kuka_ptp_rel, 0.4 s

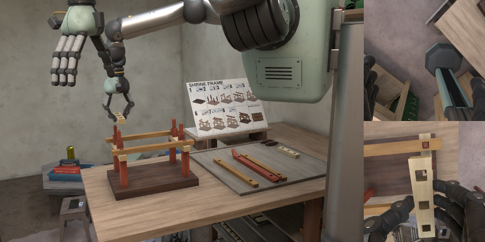R joints 103 0 -124 51 -70 30 95, 672 -64 286, 1 0 -100, 67 74 1, 21, tips 0 -20 145, 23 18 147, 0 18 146, -23 18 147. L joints -15 137 28 122 -67 41 -121, 429 318 485, 0 0 -100, 0 -100 0, 126, tips 0 76 145, 23 -74 147, 0 -74 147, -23 -74 147. Torso joints 928. Base. Camera -118 880 559, 47 -85 -24, -88 -48 -3

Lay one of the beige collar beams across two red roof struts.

R: PTP_REL {A1 -1.92, A2 -2.80, A3 -1.94, A4 -5.06, A5 0.76, A6 1.53, A7 -1.57}
R: GRIP(6.2)
